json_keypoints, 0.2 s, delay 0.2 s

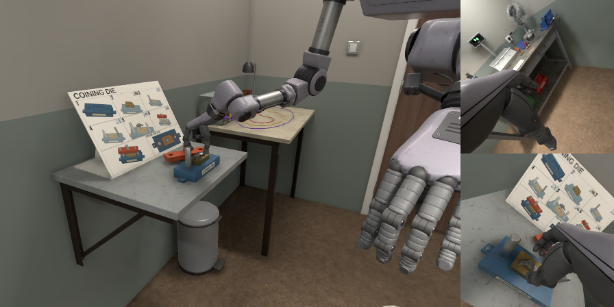R 431 -415 81, 0 0 -100, 52 -86 1, 42, tips 15 18 124, 23 75 125, 5 75 125, -11 40 66, -27 38 59. L 550 274 233, 0 0 -100, -100 0 0, 96, tips 15 12 123, 26 -105 124, 5 -106 125, -16 -106 122, -40 -102 103. Base. Camera 871 368 417, -56 -75 -36, -81 58 4
{"right": {"points": [430.2, -414.6, 201.3, 414.5, -388.5, 81.2, 446.8, -441.8, 81.5], "thumb": [14.7, 17.7, 124.5], "index": [23.0, 75.1, 125.4], "middle": [5.0, 75.1, 125.2], "ring": [-11.3, 40.4, 65.6], "little": [-27.1, 37.9, 59.2]}, "left": {"points": [550.1, 274.5, 352.7, 492.1, 274.4, 232.7, 608.1, 274.5, 232.7], "thumb": [15.0, 12.0, 123.1], "index": [25.9, -105.4, 124.4], "middle": [5.0, -106.2, 125.3], "ring": [-16.1, -106.3, 121.7], "little": [-39.7, -102.0, 103.2]}, "base": [0.0, 0.0, 0.000]}

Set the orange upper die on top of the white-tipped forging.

{"right": {"points": [427.7, -438.1, 252.6, 407.8, -417.2, 132.5, 448.0, -459.7, 132.7], "thumb": [14.7, 20.2, 124.5], "index": [23.0, 73.6, 125.4], "middle": [5.0, 73.6, 125.2], "ring": [-11.4, 40.4, 65.7], "little": [-27.1, 37.9, 59.3]}, "base": [0.1, -0.1, 0.000]}
